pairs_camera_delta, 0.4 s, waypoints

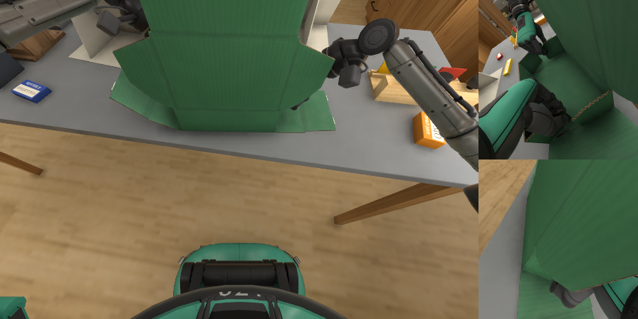R 108 -140 474, -13 51 85, -89 -44 13, 0, tips 18 36 107, 20 50 107, 7 45 63, -10 43 56, -22 42 50. L -122 -182 471, -4 57 82, -100 -6 -1, 0, tips 17 -35 125, 20 -52 126, 5 -49 124, -11 -45 119, -27 -51 108. Base. Head 0 47. Camera 391, 0 -46 -89

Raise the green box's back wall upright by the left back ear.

R: position x=-2 y=+4 z=+5 rotation rx=-1.7 ry=+0.0 rz=-0.2 grip=+1 thumb thumb_x=+5 thumb_y=+22 thumb_z=-16 index index_x=+4 index_y=-18 index_z=-15 middle middle_x=+0 middle_y=-1 middle_z=+0 ring ring_x=+0 ring_y=+0 ring_z=+0 little little_x=+0 little_y=+0 little_z=+1 | L: position x=+0 y=+0 z=+1 rotation rx=-0.2 ry=+0.1 rz=+0.2 grip=+15 thumb thumb_x=-1 thumb_y=+8 thumb_z=-1 index index_x=+0 index_y=-11 index_z=-1 middle middle_x=+0 middle_y=-12 middle_z=+0 ring ring_x=-1 ring_y=-13 ring_z=+1 little little_x=-1 little_y=-11 little_z=+0 | base forward=+0 left=+0 turn_left=+0.0 | head pan=+0.1 tilt=+0.0
